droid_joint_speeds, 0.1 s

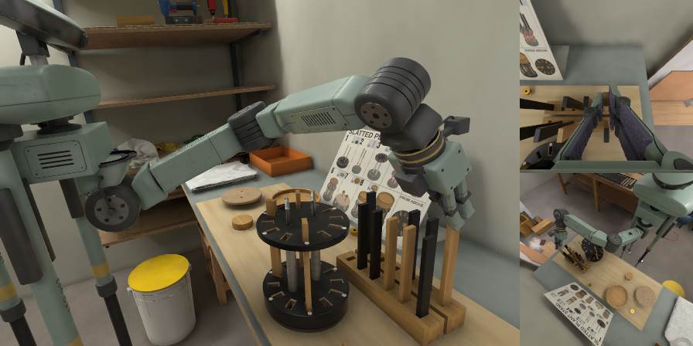R joints 1 112 85 76 106 95 -81, 798 -365 1036, 58 7 -81, 11 -99 0, 8. Torso joints 612. Base. Camera 398 -700 1272, 23 92 -31, 96 -27 -9

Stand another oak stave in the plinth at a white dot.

[-0.12, 0.23, -0.32, -0.17, -0.22, -0.10, 0.80, 1.00, -0.001, 0.000, 0.000, 0.00]
